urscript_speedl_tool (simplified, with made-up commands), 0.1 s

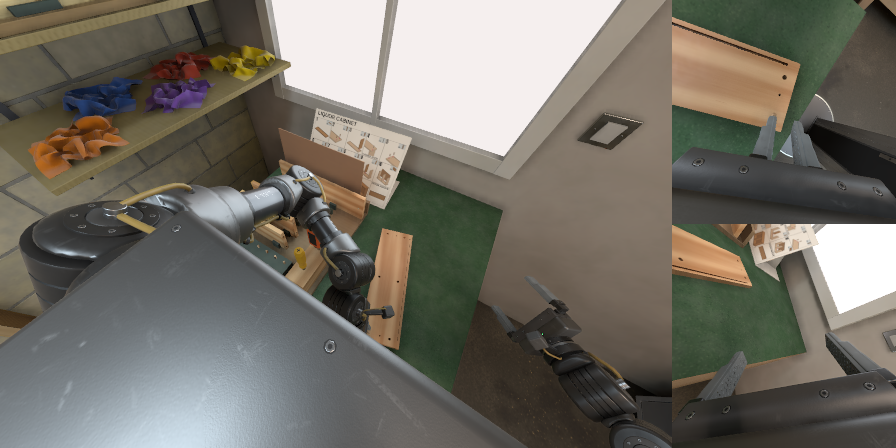R 457 581 175, -6 35 93, 31 -88 35, 110. L 84 701 107, 32 94 -14, -22 -7 -97, 22. Base. Head 34 55. Camera 766, 0 82 57, 100 0 0

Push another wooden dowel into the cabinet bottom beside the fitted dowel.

right: speedl(in_tool([0.000, 0.000, 0.000, 0.00, 0.00, 0.00]), a=5)
right: rq_move(0)
left: speedl(in_tool([-0.090, 0.039, -0.050, -0.29, 0.24, -0.56]), a=5)
left: rq_move(204)
set_base([0.000, 0.000, 0.00])
set_head([0.00, 0.00])
